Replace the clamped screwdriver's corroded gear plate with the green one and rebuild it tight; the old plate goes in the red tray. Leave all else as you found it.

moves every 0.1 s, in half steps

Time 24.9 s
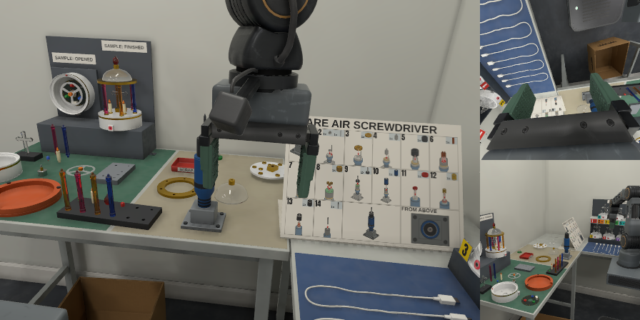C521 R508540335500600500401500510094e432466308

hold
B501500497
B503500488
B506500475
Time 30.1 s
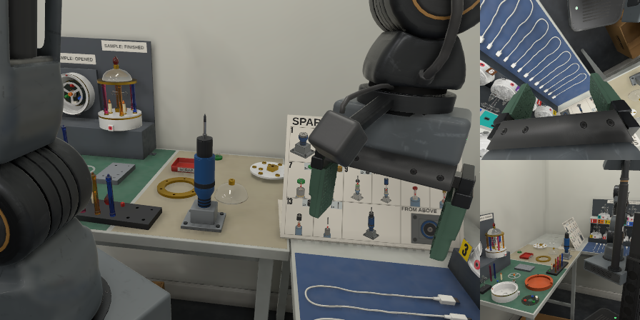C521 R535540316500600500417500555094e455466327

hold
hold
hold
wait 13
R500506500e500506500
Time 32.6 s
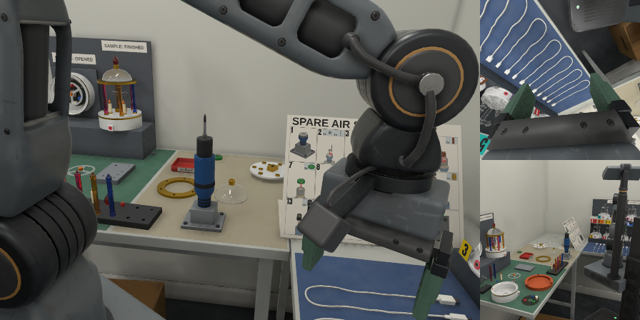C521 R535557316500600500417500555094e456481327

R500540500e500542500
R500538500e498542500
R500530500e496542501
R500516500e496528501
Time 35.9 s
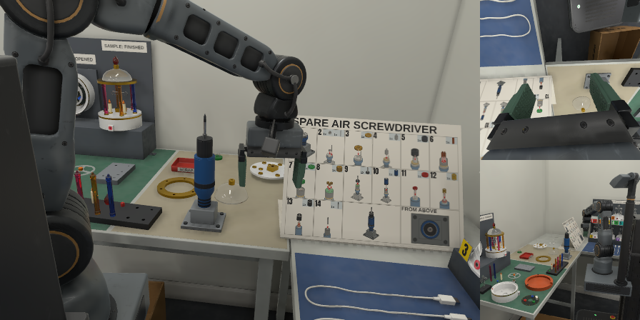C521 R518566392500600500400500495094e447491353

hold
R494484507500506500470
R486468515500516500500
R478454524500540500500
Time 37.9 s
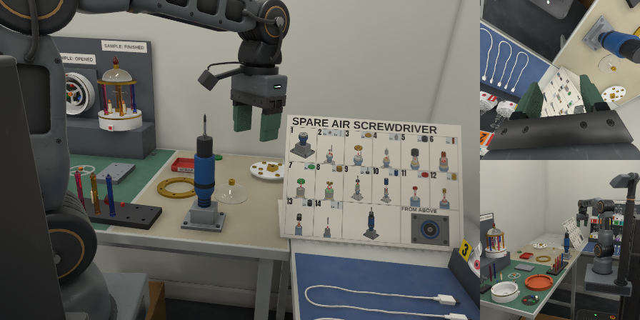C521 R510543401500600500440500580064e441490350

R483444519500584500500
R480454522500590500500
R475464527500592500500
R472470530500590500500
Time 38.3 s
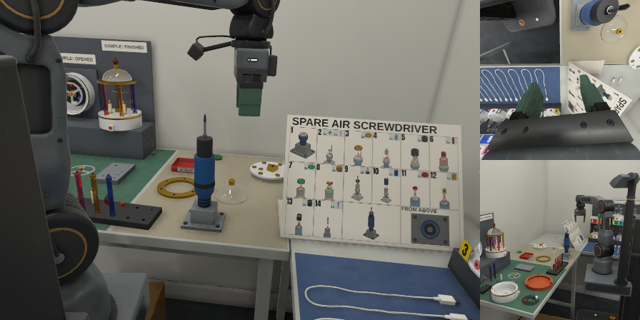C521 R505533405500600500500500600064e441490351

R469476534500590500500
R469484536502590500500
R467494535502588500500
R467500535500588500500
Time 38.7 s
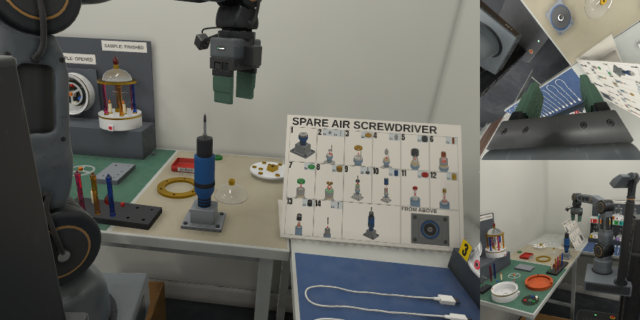C521 R498531413500600500560500580064e441490351

R467508535498588500500
R467516535493586496500
R467528535481580492500
R465542535468570486500
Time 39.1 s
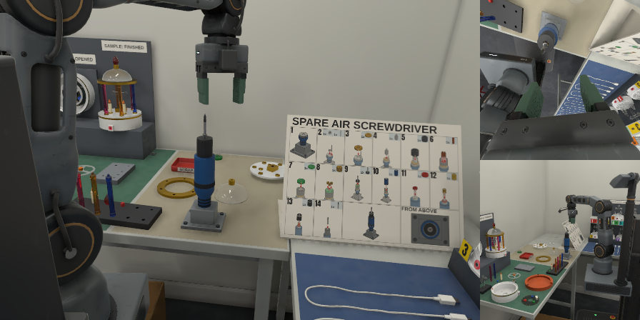C521 R491535420502599490594501533064e442491354

R461566534449546482500
R460588532432522482500
R469606526422506484500
R478610513423502486500
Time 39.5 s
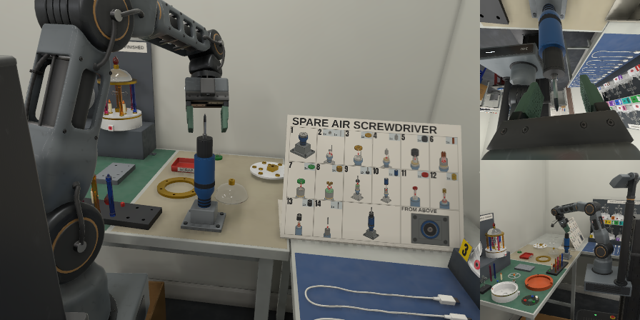C521 R484554426511581443598500518064e448496373

R486602505441500490500
R493586503463500493500
R498564500482500498500
R500544500494500501469
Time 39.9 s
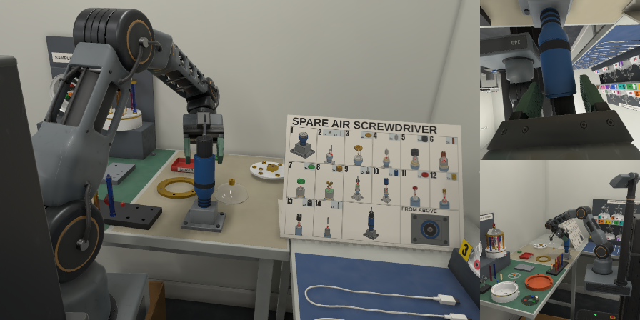C521 R483570426514564425598500518064e451504390

R500522500
hold
R500500500
hold
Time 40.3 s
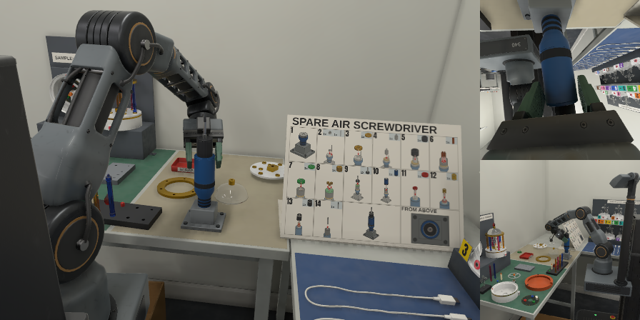C521 R483572426513564425598500518053e451505391

hold
hold
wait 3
R500500498500492500500
R502502499500482500500
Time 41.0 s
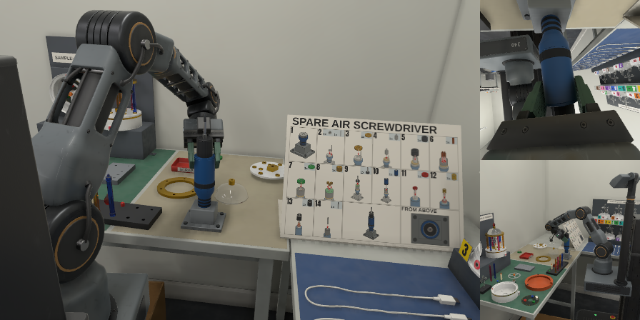C521 R483572426514564425598500519048e451505390

R502502499500464500500
R502502499500448500500
R502502499500436500500
R502502499500430500500
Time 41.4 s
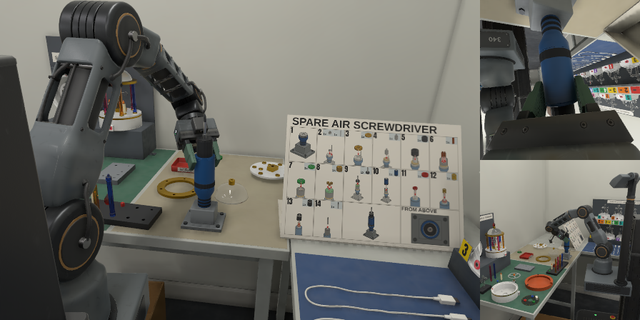C521 R483572427538564433587500549048e446502386

R502502499500430500500
R502502500500430500500
R502502500500432500500
R502502500500432500500
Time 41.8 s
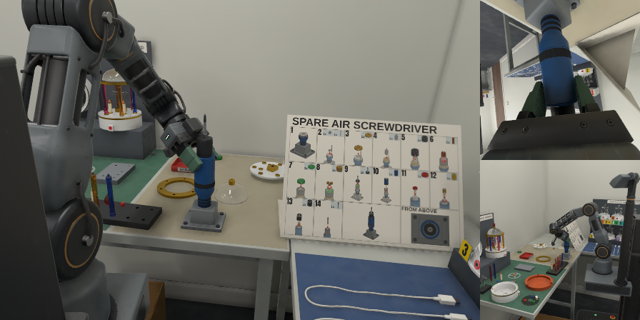C521 R484572427566564460552500585048e441496375

R502502500500432500500
R500502500500430500500
R500502500500432502500
R500502500500434502500
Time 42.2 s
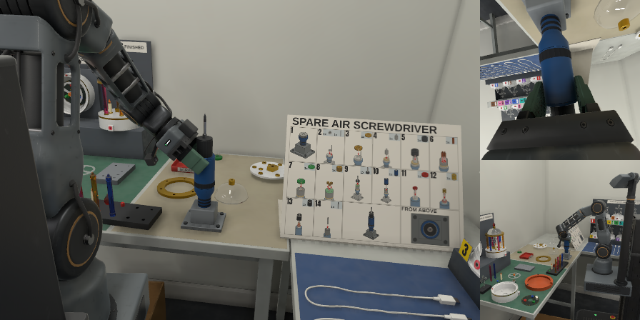C521 R484572428577564496505500600048e438491361

R500502498500444502500
R499502498500458502500
R499502498500476502500
hold
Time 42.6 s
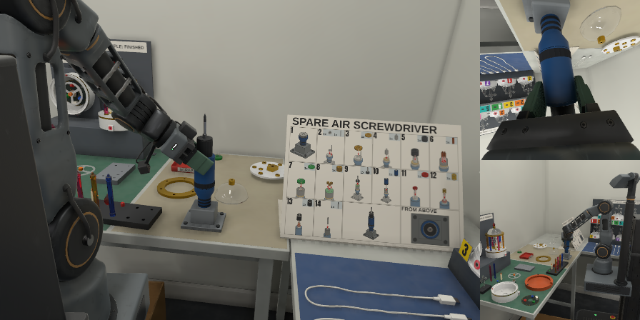C521 R484572428574564520474500597048e437490350

hold
R499502496500500502510
hold
hold
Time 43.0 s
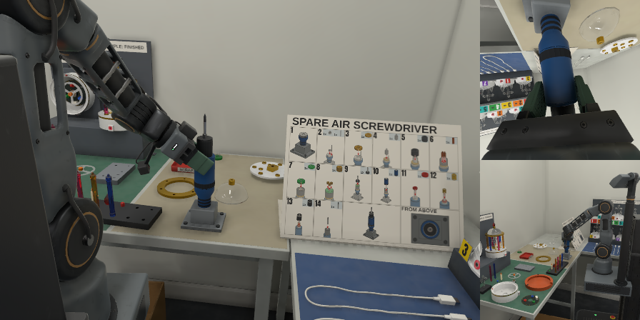C521 R484572428574564520473500596052e437490350

hold
R500498500
R502486500
R502470500
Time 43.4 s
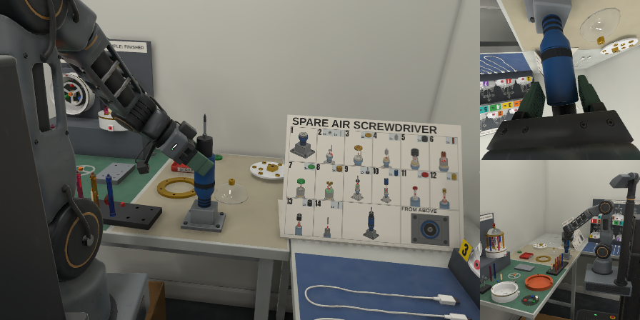C521 R484571428574564520473500596058e437490349

R500442500
R500416500500500500488
R500396500
R502390500500504500500
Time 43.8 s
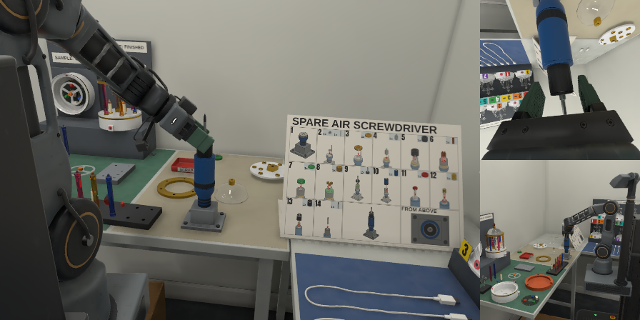C521 R484555428574564520473500596058e435491340

R503402497498522508500
R501420494498544516500
R499444494498564526500
R498460491501574531500
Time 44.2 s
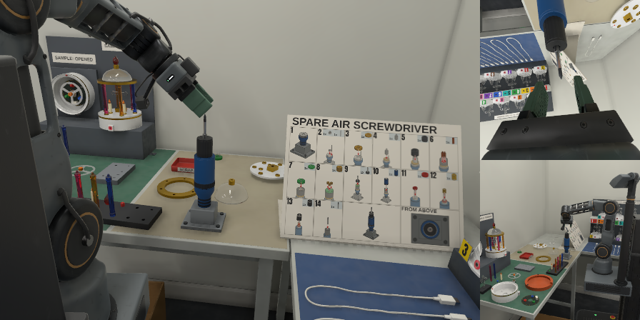C521 R484537426569573500501499600046e436490343

R497470493505576530500
R497474495508572527500
R499486498508556520500
R500498498507544516500
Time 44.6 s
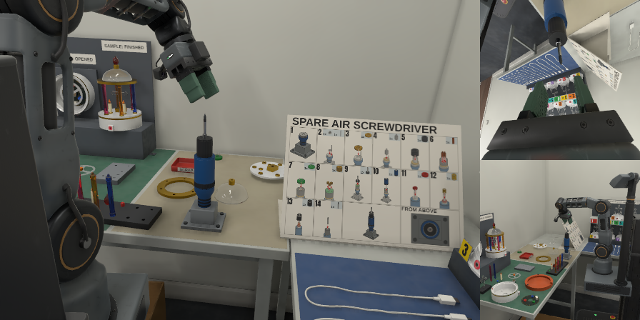C521 R483532425546585475549500587046e439491356

R500514498511548515500
R498528500516562518500
R498536501522574520500
R495538503528580519500
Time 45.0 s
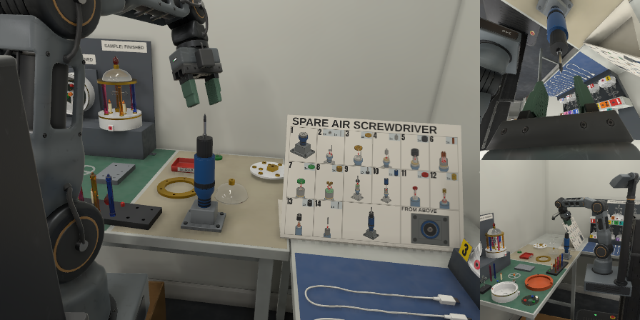C521 R483537425522593470581500559046e442492361

R495538505532580514500
R497538505533582510500
R498540508534582506500
R501542506533578501500
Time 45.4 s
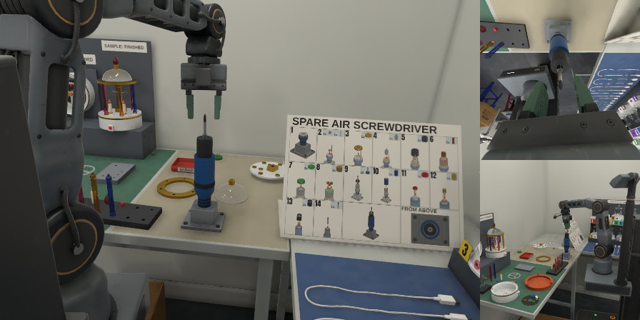C521 R482545427501599486600500503046e442491358

R501548504525560498500
R503552503517542498500
R501544502509522498500
R502530500
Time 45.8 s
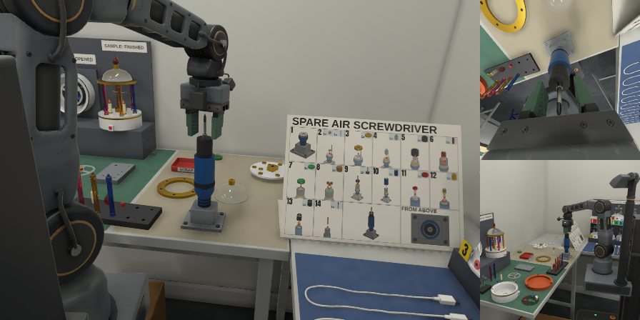C521 R483555427499600500595501470046e441491355

R500514500
R500506500
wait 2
R500500500500500500475
hold
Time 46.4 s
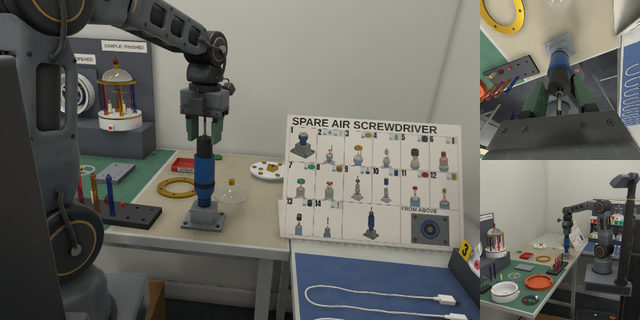C521 R483557427500600500595500470046e441491355

hold
hold
hold
hold
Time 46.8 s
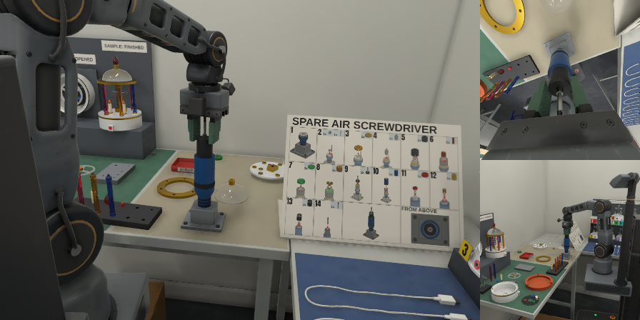C521 R483557427500600500595500470036e441491355

R502498500500476500490
R502498500500434500490
R500498500500404500490
R500498500500394500500
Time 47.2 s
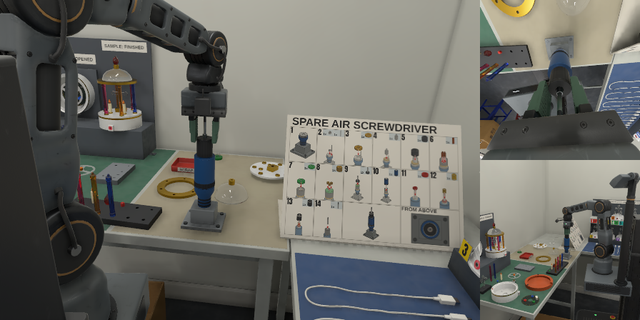C521 R483557427500600500600500509036e441491355

R500498500500392500500
R500498500500392500500
R498498500500392500500
R498498500500392500500
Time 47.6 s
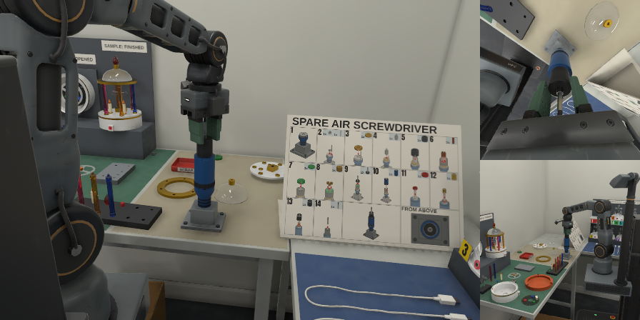C521 R483557427500600500564500576036e441491355

R498498500500392500500
R498498500500392500500
R496498499500392500500
R497498497500392502500
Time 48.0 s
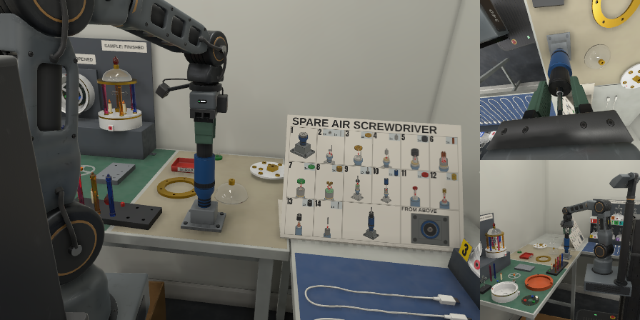C521 R483557428500600500493500600036e441491355

R497498497500390502500
R497498497500390502500
R497498495500392500500
R497498495500392500500
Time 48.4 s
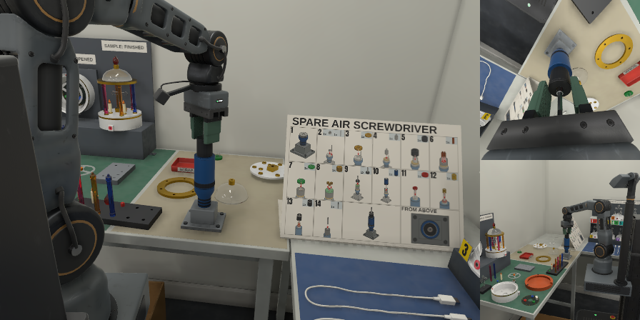C521 R483557428500600501424500565036e441491355

R497498495498392500500
R497498493498392501500
R499498494498392501500
R499498494498394500500
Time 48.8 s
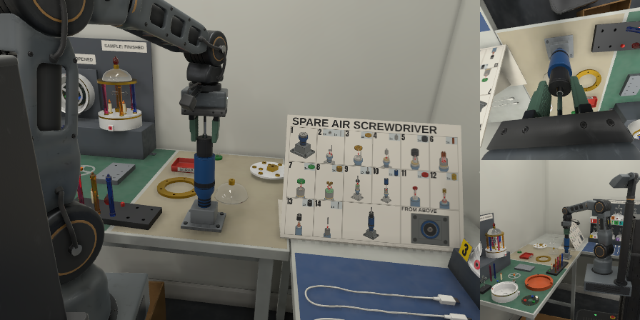C521 R483557428500600501400500493036e441491355

R499498494498392500500
R499498494498392500500
R501498494498392500500
R501498494498392500500
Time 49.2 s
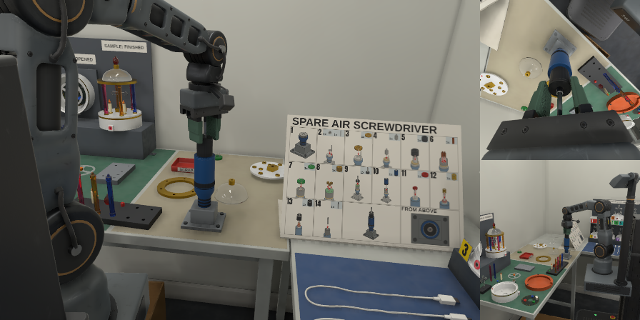C521 R482557428499600501434500425036e441491355

R501498494498392500500
R503498495499392498500
R503498497500392498500
R503498497500392500500
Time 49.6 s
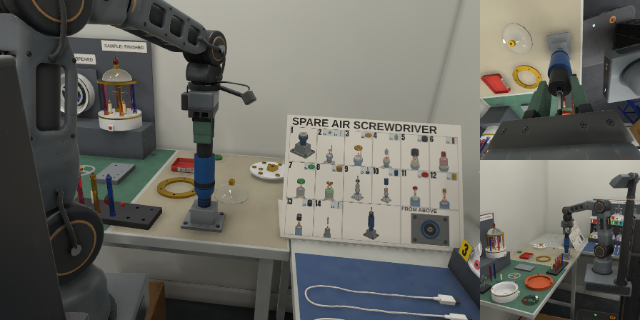C521 R482557428500600500505500400036e441491355

R503498497500392500500
R503498497500392498500
R502498499500416498500
R502500499500456500500
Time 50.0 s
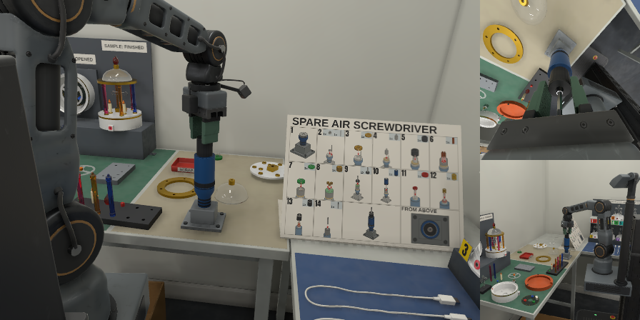C521 R482557427500600500569500428036e441491355

hold
hold
hold
R502500499500502500510
hold
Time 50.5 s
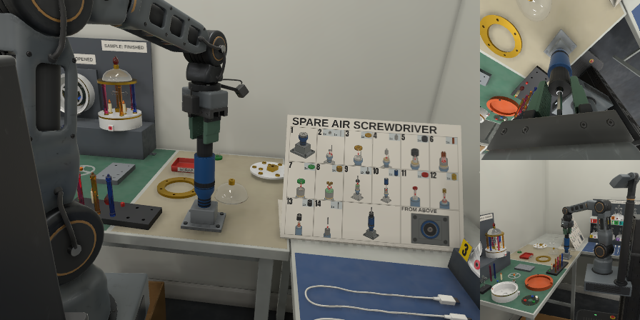C521 R482557427500600500574500433036e441491355

hold
hold
hold
hold
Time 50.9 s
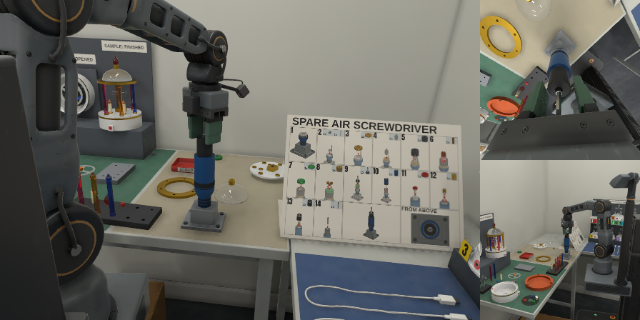C521 R483557427500600500573500432046e441491355

R500500502500508500500
R501500504500522500500
R501500504500550500500
R501500502500582500500
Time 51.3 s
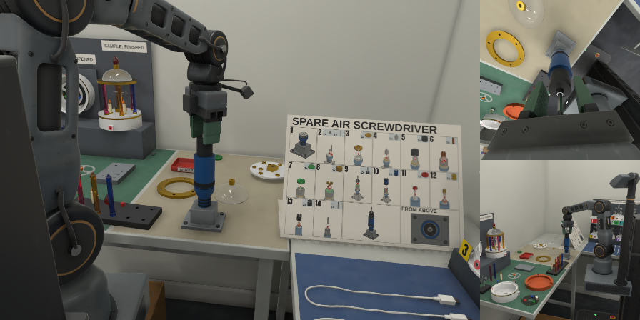C521 R483557428500600500554500416046e441491356

R500500500500604500500
R500500500500612500500
R500500500500614500500
R500500500500614500500
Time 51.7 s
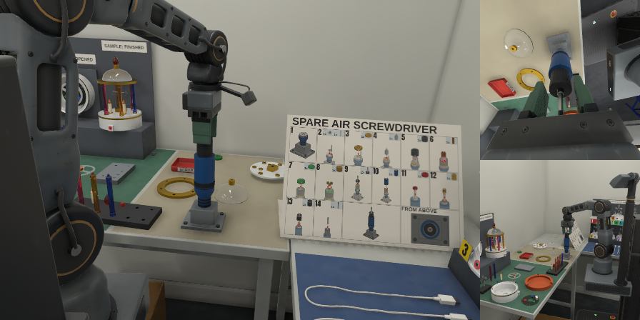C521 R483557428500600500477500403046e441491355

R500500500498612500500
R500500500498612500500
R500500500500612500500
R500500500500612500500
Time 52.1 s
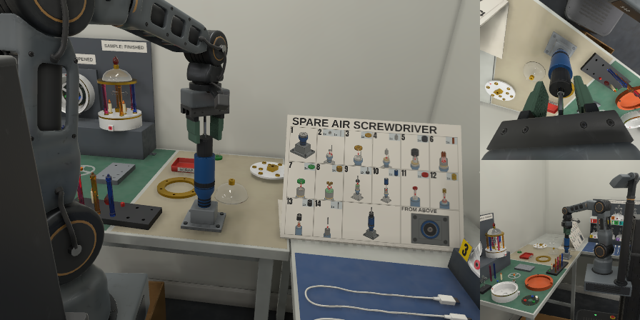C521 R483557428500600500414500450046e441491356

R500500500500612500500
R500500500500612500500
R500500500500614500500
R500500500500614500500
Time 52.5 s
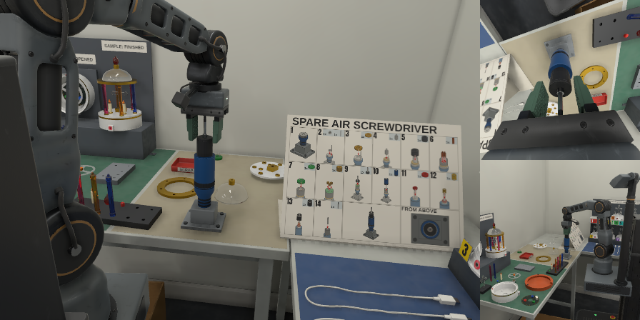C521 R483557428500600500404500529046e441491356

R500500500500612500500
R500500500500612500500
R500500500500612500500
R500500500500612500500
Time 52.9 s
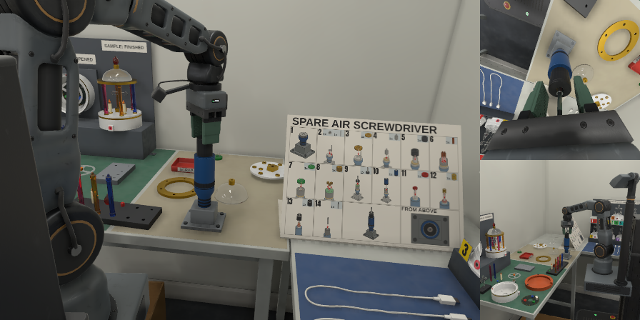C521 R483557428500600500455500589046e441491356

R500500500500612500500
R500500500500612500500
R500500500500612500500
R500500500500614500500
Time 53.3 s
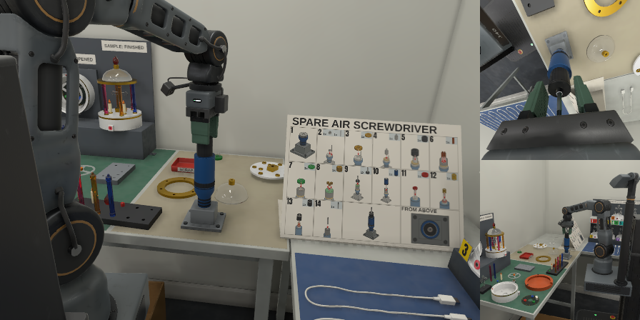C521 R483557428500600500533500594046e442491356

R500500500500614500500
R500500500500612500500
R500500500500612500500
R500500500500612500500
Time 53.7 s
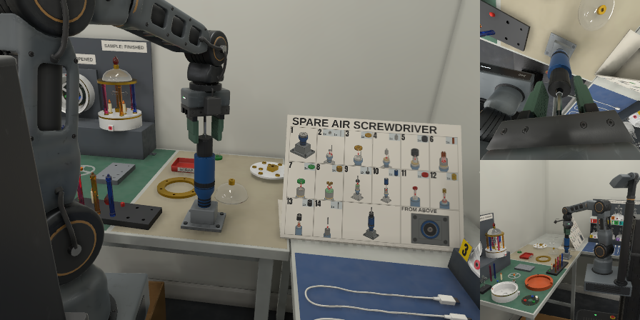C521 R483557428500600500592500540046e442491356

R500500500500612500500
R500500500500614500500
R500500500500588500500
R500500500500546500500
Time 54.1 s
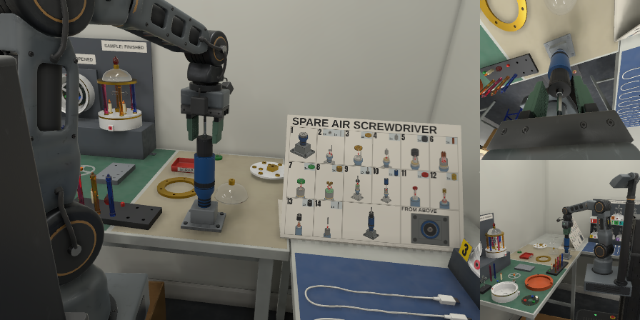C521 R483557428499600500596501473046e441491356

hold
hold
hold
R500500500500498500475
hold
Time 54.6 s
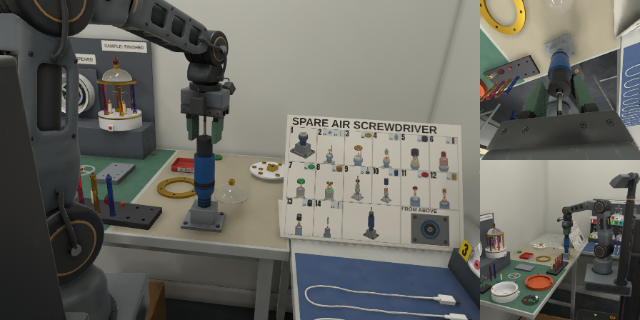C521 R483557428499600500596501471046e441491356

hold
hold
hold
hold
